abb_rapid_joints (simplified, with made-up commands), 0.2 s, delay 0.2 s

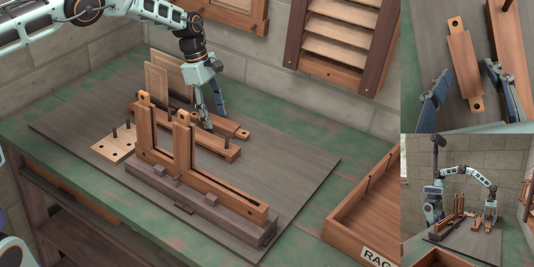R joints 33 74 8 49 -33 55 -89, 590 -422 56, -8 -33 -94, -98 22 0, 67. Torso joints 440. Base. Camera -476 -742 878, 74 25 -62, 33 -94 2
MoveAbsJ [32.7,74.1,7.9,48.8,-33.0,55.5,-89.5], v10, fine, tool0;
g_MoveTo 67.1;
Set_torso [440.0];
Set_base [0.0,0.0,0.0];

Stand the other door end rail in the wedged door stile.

MoveAbsJ [32.5,75.4,7.7,48.3,-33.2,54.6,-89.2], v30, fine, tool0;
Set_base [-0.1,0.0,0.0];
